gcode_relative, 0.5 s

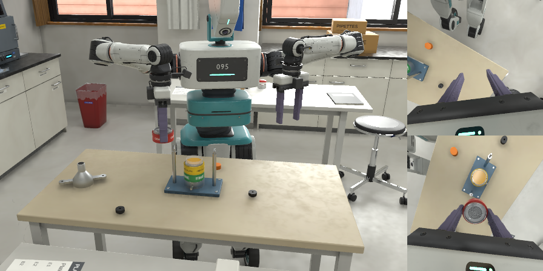R 482 -236 210, 0 0 -100, 100 9 0, 71. L 349 220 203, 0 0 -100, -42 91 0, 69. Base. Camera 1684 -201 693, -92 8 -38, 8 100 0

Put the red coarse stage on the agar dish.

T1 G91 G1 X-5.7 Y88.7 Z-33.8 A0.0 B0.0 C0.0 S64.4
